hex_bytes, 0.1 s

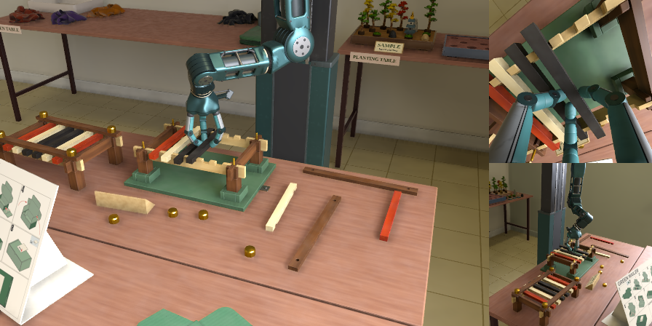R -116 604 1264, 1 100 0, 13 0 -99, 20, tips 0 -16 150, 20 12 152, -13 8 150. Base. Camera 1466, 0 47 88, 100 0 0

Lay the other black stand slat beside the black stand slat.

8027FA824800800800F80800800800800800800800800800800800800
